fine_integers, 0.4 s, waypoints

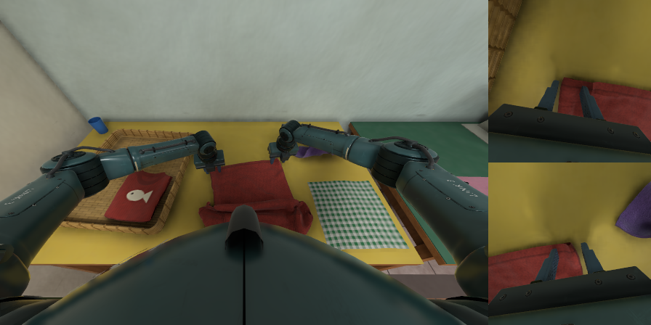R 595 -152 20, 21 3 -98, 15 -99 0, 44. L 542 134 18, 21 2 -98, 17 -98 1, 41. Base. Head 0 50. Camera 106 0 589, 64 0 -77, 0 -100 0
59506,-15207,2009,-30968,-2324,-3299,4370,54168,13396,1802,-31086,-2749,-3296,4123,0,0,0,1,8729

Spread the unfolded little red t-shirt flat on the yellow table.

59506,-15224,1553,-30968,-2319,-3296,3370,54223,13421,1345,-31087,-2749,-3299,3323,-9,-1,1,1,8727
